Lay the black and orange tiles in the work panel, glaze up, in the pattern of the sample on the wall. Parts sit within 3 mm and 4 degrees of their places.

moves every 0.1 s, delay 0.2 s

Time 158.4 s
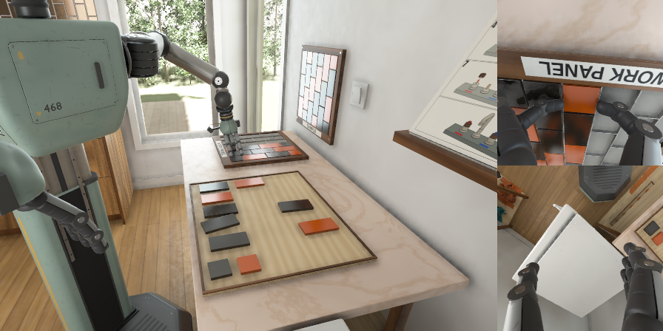C526 R442561307500600500552500586126t500425645i523574647m500574647r477574647e370472298 L483629555514599500476503597045t500533629i523397628m500470630r477398629e412517558

Lt500501500m500496501
L499495499
L499490499m500496502
L499485500t500499500i500501501m500500501
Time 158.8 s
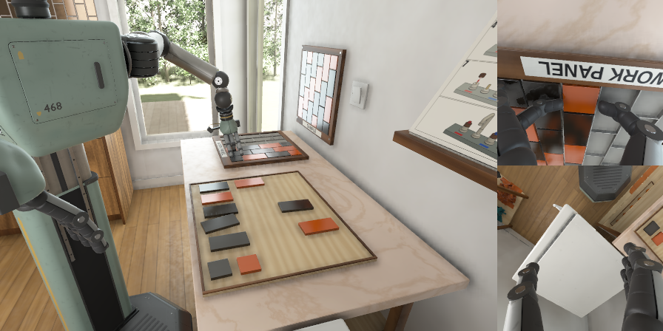C526 R442561307500600500552500586126t500425645i523574647m500574647r477574647e370472298 L483629555514599500476503597050t500535629i523397628m500467631r477398629e412517557

L498483500m500502500
L499484500m500503499
L499487500t500499500
L499493500
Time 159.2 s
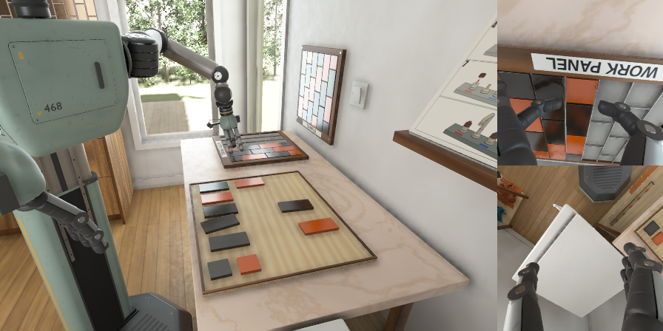C526 R442561307500600500552500586126t500425645i523574647m500574647r477574647e370471298 L483622555514599500476503597049t500534629i523397629m500467631r477398629e410514557

hold
hold
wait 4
B497503500
B489512499
